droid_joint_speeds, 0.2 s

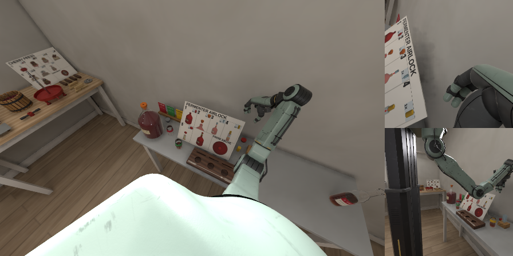R joints -12 43 91 33 -109 -40, 669 243 315, 0 1 -100, 34 94 1, 55, tips 19 19 149, 31 93 150, 8 94 150, -13 48 79. Torso joints 648. Camera 77 58 861, 39 48 -79, 78 -63 0

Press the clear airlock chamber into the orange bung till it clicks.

[0.38, -0.10, -0.18, 0.12, 0.08, -0.41, 0.52, 0.000, 0.000, 0.000, 0.000, 0.000, 0.000, 0.000, 0.000, 0.000, 0.000, 0.000, 0.000, 0.000]
